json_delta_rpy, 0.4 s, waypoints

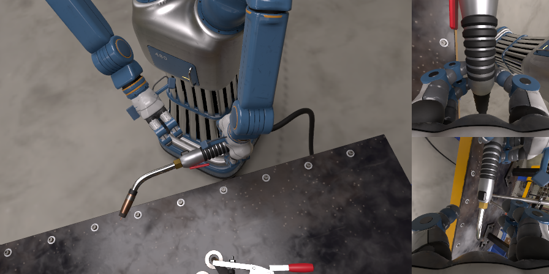R 442 187 184, 27 70 -66, 32 59 74, 62, tips 0 -43 116, 15 42 117, -15 42 117. L 384 327 132, -1 -28 -96, -59 -77 23, 31, tips 0 29 116, 16 -26 117, -15 -23 116. Camera 677 521 976, -31 -28 -91, -50 86 -10

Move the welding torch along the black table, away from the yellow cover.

{"right": {"position": {"x": -0.3, "y": 10.0, "z": -6.2}, "rotation": {"roll": 4.8, "pitch": -0.6, "yaw": -2.4}, "thumb": {"thumb_x": 0.0, "thumb_y": 0.1, "thumb_z": 0.1}}, "left": {"position": {"x": 37.4, "y": -36.3, "z": 5.7}, "rotation": {"roll": -2.2, "pitch": 1.2, "yaw": 0.0}, "grip": 0.14, "thumb": {"thumb_x": 0.0, "thumb_y": -15.6, "thumb_z": -7.9}, "index": {"index_x": -0.6, "index_y": 12.0, "index_z": -5.2}, "middle": {"middle_x": -0.3, "middle_y": 12.2, "middle_z": -6.1}}}
